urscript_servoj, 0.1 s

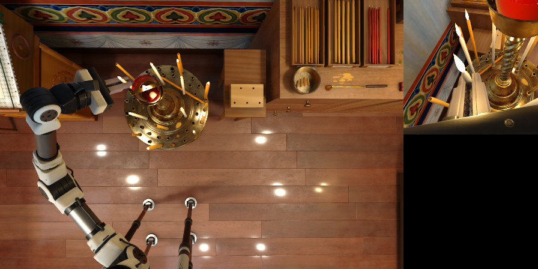R joints -45 81 43 89 83 89 18, 821 -35 481, 36 -67 -65, -88 -47 0, 6. Torso joints 662. Base. Camera 658 -238 1173, 1 -2 -100, -4 -100 2
servoj([-0.7790, 1.4182, 0.7550, 1.5599, 1.4506, 1.5618, 0.3188])
rq_move(241)
set_torso([0.662])
set_base([0.000, 0.000, 0.0000])

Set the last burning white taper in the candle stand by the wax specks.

servoj([-0.7831, 1.3832, 0.7690, 1.5774, 1.4604, 1.5446, 0.3458])
rq_move(255)
